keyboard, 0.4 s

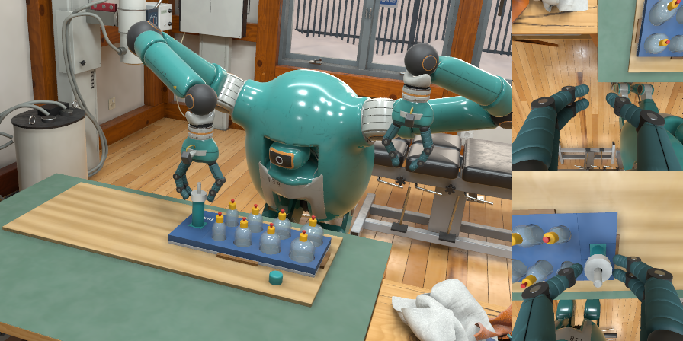R -104 573 1296, 0 100 0, -95 0 31, 43, tips 0 -30 145, 12 30 147, -12 30 147. L 372 447 1261, 0 100 0, -92 0 39, 24, tips 0 21 145, 12 -20 146, -12 -20 146. Base. Camera 690, 2 36 93, 100 -6 0

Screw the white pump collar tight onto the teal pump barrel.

R> q24 L> x1
